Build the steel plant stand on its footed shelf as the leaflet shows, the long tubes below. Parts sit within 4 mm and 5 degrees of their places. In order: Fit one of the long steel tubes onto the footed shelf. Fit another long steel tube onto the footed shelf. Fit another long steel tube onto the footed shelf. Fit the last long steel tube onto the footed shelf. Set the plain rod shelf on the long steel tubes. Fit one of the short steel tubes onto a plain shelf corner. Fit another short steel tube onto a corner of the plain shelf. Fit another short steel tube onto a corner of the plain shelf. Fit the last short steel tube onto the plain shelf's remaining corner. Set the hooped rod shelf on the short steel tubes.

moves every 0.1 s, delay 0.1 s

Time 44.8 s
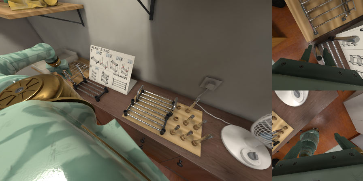C549 R610582216499600500556500417110e612554149 L373607382490596526593500536039e386540297 E546549

hold
hold
hold
hold
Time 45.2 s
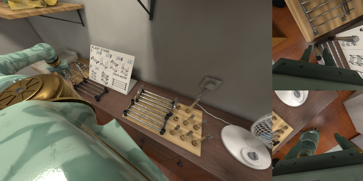C549 R610582216499600500556500417110e612554149 L373607382490596526593500536039e386540297 E546549

hold
hold
L500491499
L501480499500501500500
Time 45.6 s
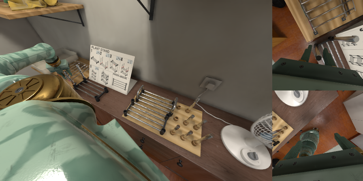C549 R610582216499600500556500417110e612554149 L374606382490596526593499536039e386540296 E546549

L506468496499502500500
L514461494499502500500
L527462491499503500500e497486490
L540468489499504500500e497489490
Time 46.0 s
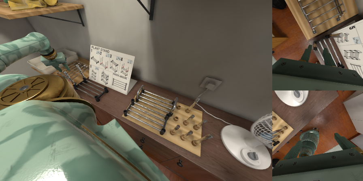C549 R610582216499600500556500417110e612554149 L380590379491596526594500533039e385534293 E546549

L549477488498504500500e499488495
L553485488498504500500e500487498
L555490487498504500500e501489501
L556493487498504499500e502491505
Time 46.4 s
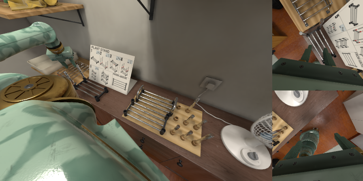C549 R610582216499600500556500417110e612554149 L399583375491597525596501528039e384530291 E546549

L557495487498504499500e504492510
L557496487498504499500e505493514
L557497487498505499500e508495520
L557498487498505499500e509495522
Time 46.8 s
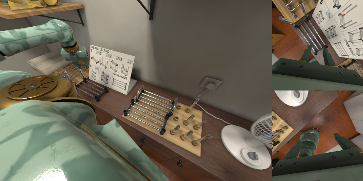C549 R610582216499600500556500417110e612554149 L426581369493597523598502521039e387526297 E546549

L556498487498505499500e512497526
L556498487498505500500e514501530
L556498487498505500500e517505534
L556498487498505499500
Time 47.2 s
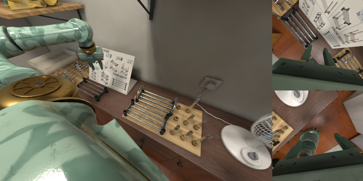C549 R610582216499600500556500417110e612554149 L447580364495598521599502515039e391525306 E546549

L556498487498505499500
L556498486498505499500
L556498486498506500500
L555497486499506500500
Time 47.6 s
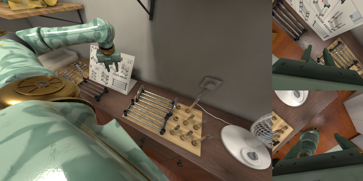C549 R610582216499600500556500417110e612554149 L474579357497598519600502506039e406532328 E546549

L555497486499505499500
L555497486498505499500
L554496485498505500500
L554496485498505500500
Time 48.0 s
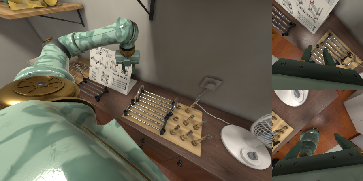C549 R610582216499600500556500417110e612554149 L495578352498599517600502499039e422539339 E546549

L555496485499505499500
L555496485499505499500e554495514
L554495484498505500500e553490510
L554495484498505500500e553489505
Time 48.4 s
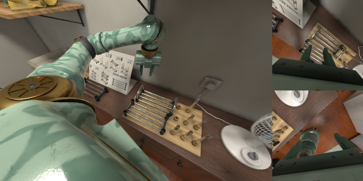C549 R610582216500600500556500417110e612554149 L519576346499599515600502492039e447541347 E546549

L555496485499505499500e553490500
L554497485499505499500
L554498484499505499500
L554499484498504498500
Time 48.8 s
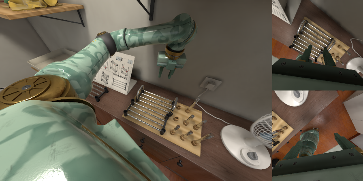C549 R610582216499600500556500417110e612554149 L545575338500599513599502484039e477536347 E546549

L554501485498504498500
L554503485499504499500e551507480
L554506484499504499500e551510475
L553511485499504499500e548512471
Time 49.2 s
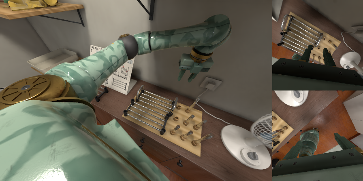C549 R610582216499600500556500417110e611554149 L569576331501599510598502478039e499538338 E546549

L551517486499504499500
L547525487499504498500
L536533491500503498500
L524538494500502499500e518524476
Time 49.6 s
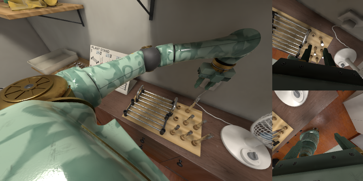C549 R610582216499600500556500417110e611554149 L587583326501600509596501473039e513542326 E546549

L512532498e509522485
L504523500500501499500
L500512502
hold
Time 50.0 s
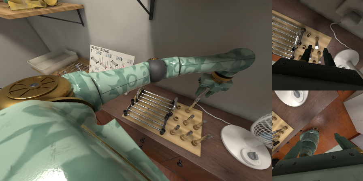C549 R610582216499600500556500417110e611554149 L592595324502600508596501471039e519550319 E546549

L499500501500500499500
hold
hold
hold
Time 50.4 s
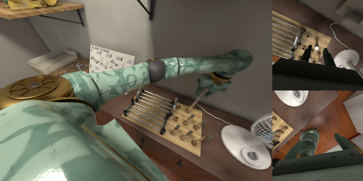C549 R610582216499600500556500417110e611554149 L592596325503600508596500471039e519550319 E546549

hold
hold
L499500500
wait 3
L498507499
L498515500500500500494
L498525500
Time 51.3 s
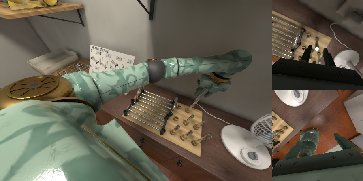C549 R610582216499600500556500417110e611554149 L591597325503600508596500471039e518551320 E546549

L499531500500500500496
L499528500
L500519500
L500509499
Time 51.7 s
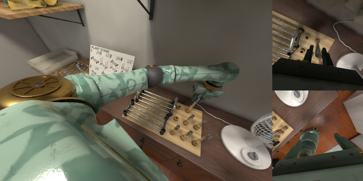C549 R610582216499600500556500417110e611554149 L591609325502600508596500471029e517557318 E546549

L499503499
hold
L500499500500500500471
L500499500
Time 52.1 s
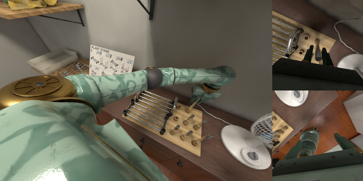C549 R610582216499600500556500417110e612554149 L591611325502600508596500471024e517558318 E546549

hold
hold
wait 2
L500491500
L499482500
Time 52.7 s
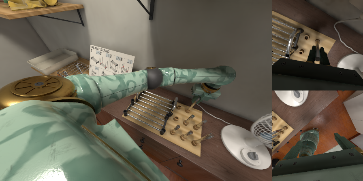C549 R610582216499600500556500417110e611554149 L591611325502600508596500471015e517558317 E546549

L498474500
L495468500500501500500
L487460502500502500500
L478456503500503500500
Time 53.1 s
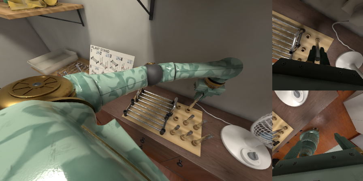C549 R610582216499600500556500417110e611554149 L590601325503600508596500471015e517554320 E546549

L468457505500503500500
L461462507500504501500
L456469508499504501500
L452475509499504501500
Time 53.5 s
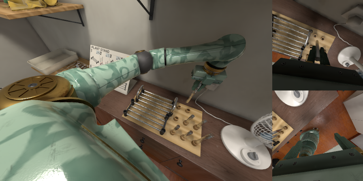C549 R610582216499600500556500417110e611554149 L576582327504599509594499465015e502545335 E546549

L449482510499504501500
L447486512499505501500
L446490512499505501500e451494518
L446493513500505501500e451498514
